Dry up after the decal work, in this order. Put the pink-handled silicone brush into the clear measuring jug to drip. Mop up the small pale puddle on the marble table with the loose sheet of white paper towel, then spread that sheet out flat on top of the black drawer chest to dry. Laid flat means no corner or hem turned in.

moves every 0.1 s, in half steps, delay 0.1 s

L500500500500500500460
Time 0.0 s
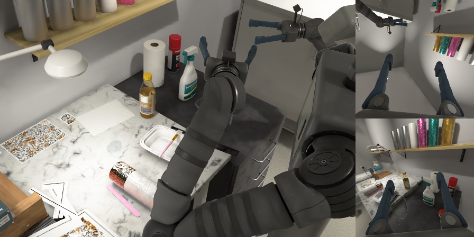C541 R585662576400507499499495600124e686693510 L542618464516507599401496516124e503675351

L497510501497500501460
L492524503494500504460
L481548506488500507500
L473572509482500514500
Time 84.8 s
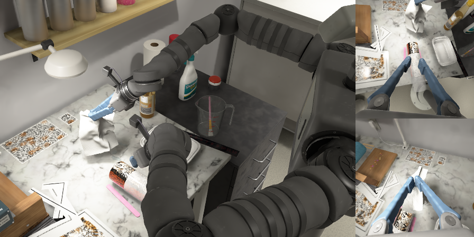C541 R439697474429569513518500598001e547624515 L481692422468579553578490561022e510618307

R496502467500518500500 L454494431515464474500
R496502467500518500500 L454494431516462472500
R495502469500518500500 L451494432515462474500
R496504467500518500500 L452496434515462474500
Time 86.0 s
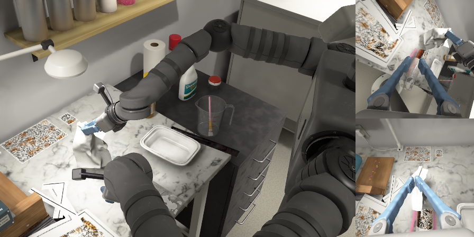C541 R437698458435569532544500590001e538625491 L464691400472578555518448583022e522625292

R495508469500518500500 L489500490515466469500
R498512472500516500500 L487500489515466469500
R499518479500512500500 L486500491516466472500
R501524489 L486502491516464472500
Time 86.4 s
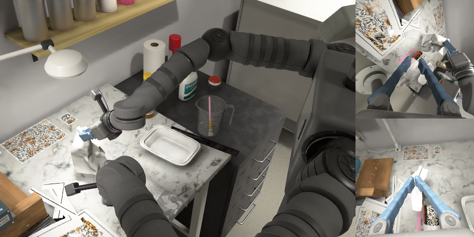C541 R436700453439569539553500585001e536628480 L462691398474578557489439579022e523626291

R502528496 L486502491516464472500
R504528502 L486502491517464470500
R507526503 L486500491517464470500
R511526505 L486500491517464470500
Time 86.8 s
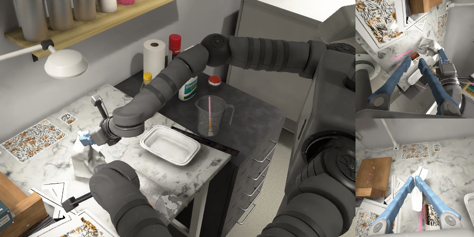C541 R437704452439569539554500584001e536631478 L460692396475577559463436568022e523627290

R516524508 L488502492514466471500
R518522509 L486502491514466471500
R521518512 L486502491516466472500
R520516514 L486502493517464470500
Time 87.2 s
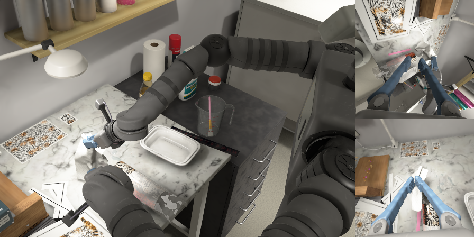C541 R439708454439569539554500584001e536632481 L458692395476576561441439553022e523628290

R520514519500498500500 L486502493517464470500
R521512526500496500500e505486536 L486502493515464469500
R520512532500492500500 L486500493516466472500
R518512536500490500500 L486500493516466472500
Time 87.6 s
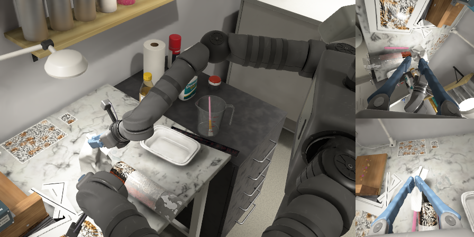C541 R443710457438569538552500585001e537631486 L455692394477574563422447534022e524629290

R517514539500490500500 L484502492516464472500
R515516543500490500500 L486502493515464469500e500496500
R515518543500490500500 L486502491515464469500
R513518542502490501500 L486502493516466472500
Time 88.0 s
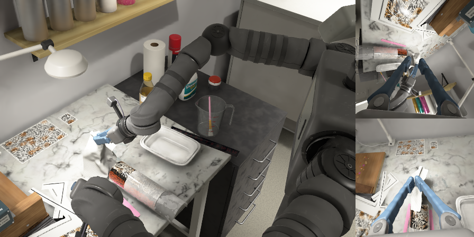C541 R445712463436568535548500588001e538630493 L453692393476573564411457515022e524629290

R513520542502490501500 L486502493515468474500
R513522542500490500500 L487502494514470476500
R513524542500490500500 L489500495510476480500
R514526540500490500500 L494502495507482486500
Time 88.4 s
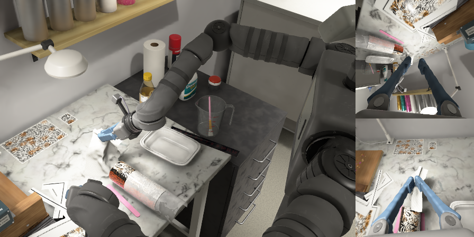C541 R447716470434568531543500590001e540631501 L451693392475571566404471495022e524629290

R513528537500492500500 L495500496
R513530537500492500500
R511530537499492502500 L498500499501498498500
R512532535501490503500
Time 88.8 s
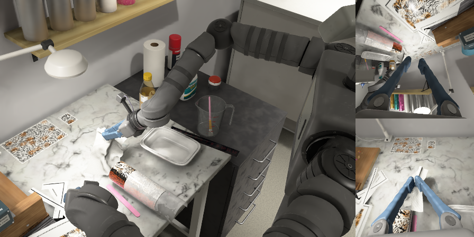C541 R450721477432568527537500593001e544633510 L450693391474571566404476489022e524630289

R510534534501492503500
R511536532500492500500
R511538532500494500500e513518524
R510538529500492500500e513514520
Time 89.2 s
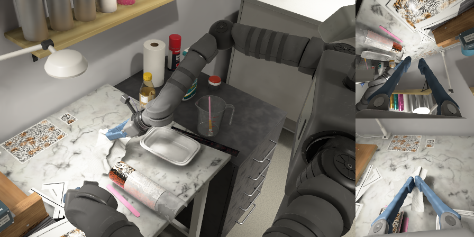C541 R451727483430567525533500594001e547637515 L450693391474571566404476488022e524630289

R509538527e506506510
R509538527e500500500
R507538526e494492490
R508538524e490488484
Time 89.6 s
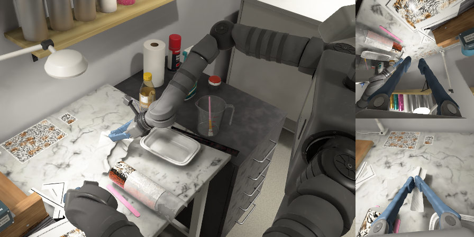C541 R453733487429567523531500595001e547637516 L450693391474571566404476488022e524630289

R507538523e488486479
R507536521e486486473
R506534516e484486468
R506532514e482488464
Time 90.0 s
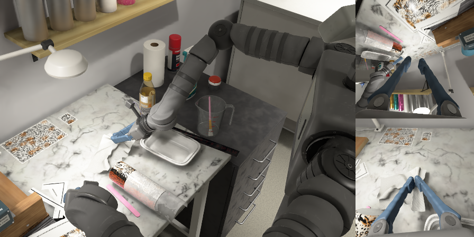C541 R454739491429567523531500595001e545635512 L450693391474571566404476489022e524630289

R504530511e484492465
R502528510e486496469
R500524504e489504477
R502522501
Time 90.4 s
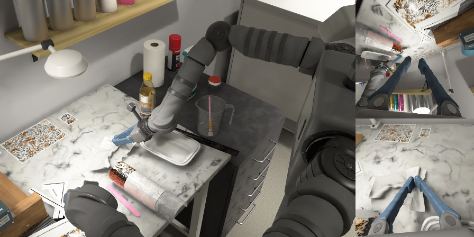C541 R454744492429567523531500595001e543635507 L450693391474571566404476489022e524630289

R503518499
R502514501
hold
hold
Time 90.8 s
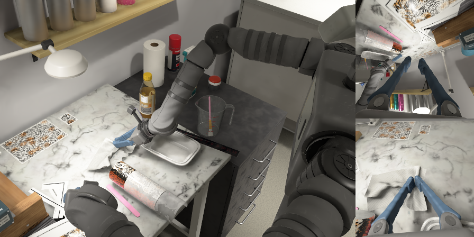C541 R455746492429567523531500595001e542637507 L450693391474571566404476489022e524630289

hold
hold
hold
hold
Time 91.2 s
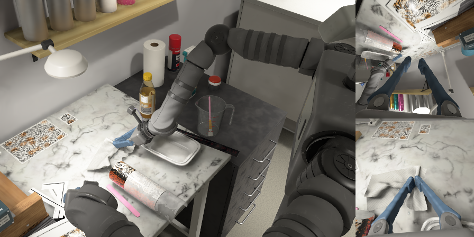C541 R455746492429567523531500595001e542637507 L450693391474571566404476489022e524630289

hold
hold
hold
hold
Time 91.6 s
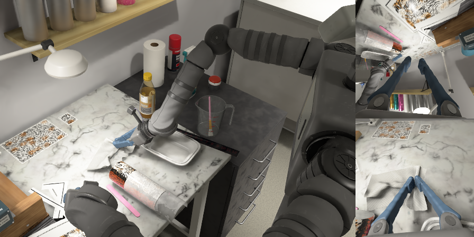C541 R455746492430567523531500595001e542637507 L450693391474571566404476489022e524630289

hold
hold
hold
hold
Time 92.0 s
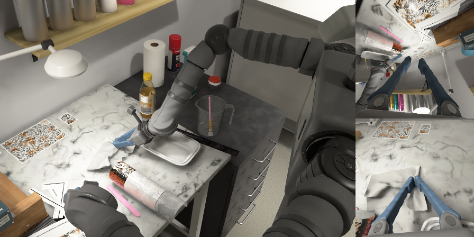C541 R455746492430567523531500595001e542637507 L450693391474571566404476489022e524630289

hold
hold
hold
hold
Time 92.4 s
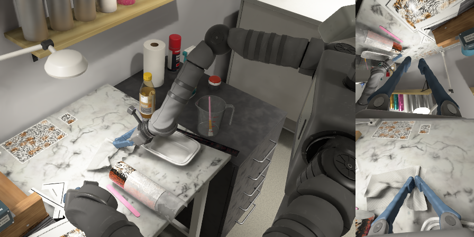C541 R455746492430567523531500595001e542637507 L450693391474571566404476489022e524630289

hold
hold
hold
hold
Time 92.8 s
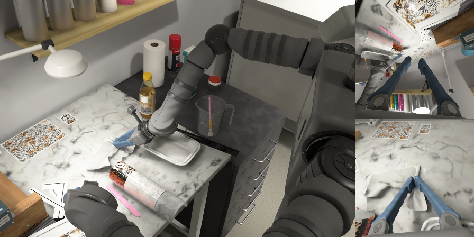C541 R455746492430567523531500595001e542637507 L450693391474571566404476489022e524630289

hold
hold
hold
hold
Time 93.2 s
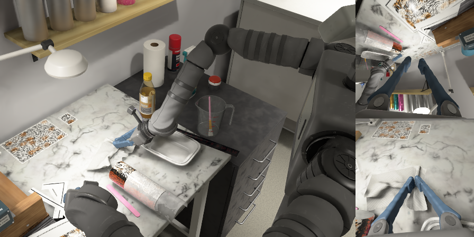C541 R455746492430567523531500595001e542637507 L450693391474571566404476489022e524630289

hold
hold
hold
hold
